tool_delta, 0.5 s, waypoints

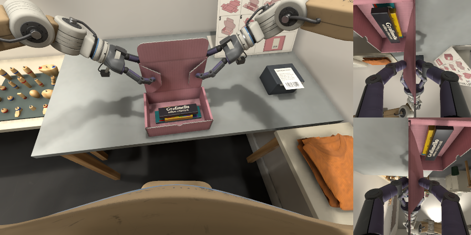R 74 389 408, -76 64 -10, 13 0 -99, 16, tips 0 -13 145, 0 19 146. L -84 387 386, 76 64 10, -13 0 99, 14, tips 0 13 146, 0 -17 146. Base. Head 0 60. Camera 565, 0 87 50, 100 0 0

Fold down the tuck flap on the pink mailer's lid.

R544500426500500500530t500483500i500511500 L545500427500500500532t500518500i500487500 B500500500 E500499
